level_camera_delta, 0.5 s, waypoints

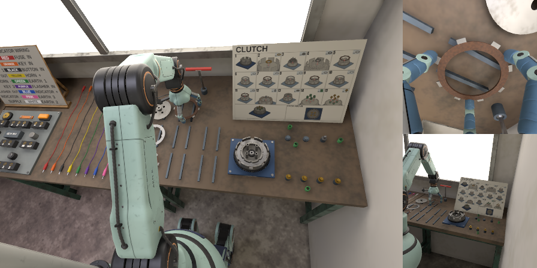R -211 784 562, 0 100 1, 16 -1 99, 108, tips 0 -61 147, 55 31 147, -54 31 146. Base. Camera 810, -16 87 47, 98 18 0

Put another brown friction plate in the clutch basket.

R619427388500500500486t500506500i490495501m510495501 B500500500
